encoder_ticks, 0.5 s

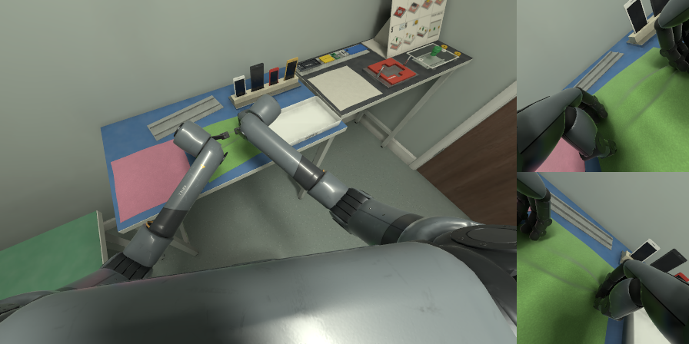R joints 27 12 -34 87 11 -66 24, 628 -33 17, 1 0 -100, 94 33 1, 0, tips 20 40 123, 24 51 121, 6 51 120, -13 57 121. L joints 13 14 -32 102 -12 -83 56, 566 138 17, 1 0 -100, -94 -33 -1, 42, tips 17 -17 124, 26 -75 125, 6 -76 125, -15 -75 122. Torso joints 653. Base. Camera 116 -9 591, 50 -7 -86, -13 -99 0
2361,2184,1658,3037,2174,1293,2318,0,20,40,123,24,51,121,6,51,120,-13,57,121,2193,2207,1688,3203,1910,1108,2684,42,17,-17,124,26,-75,125,6,-76,125,-15,-75,122,653,0,0,2048

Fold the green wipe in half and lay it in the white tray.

2361,2184,1658,3036,2175,1293,2318,0,21,43,122,23,49,120,6,49,119,-13,57,121,2193,2207,1688,3201,1910,1109,2684,0,23,-53,119,24,-56,123,6,-56,121,-13,-57,121,653,0,0,2048
